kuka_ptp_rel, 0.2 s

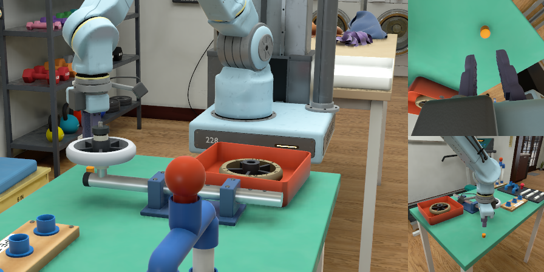R joints 20 40 1 98 -14 50 8, 567 -175 857, 0 0 -100, -63 -78 0, 25. Torso joints 462. Camera 1704 361 1198, -93 -26 -26, -27 96 1

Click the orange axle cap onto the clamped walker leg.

PTP_REL {A1 4.59, A2 1.38, A3 5.94, A4 1.47, A5 -5.46, A6 -2.70, A7 -17.86}
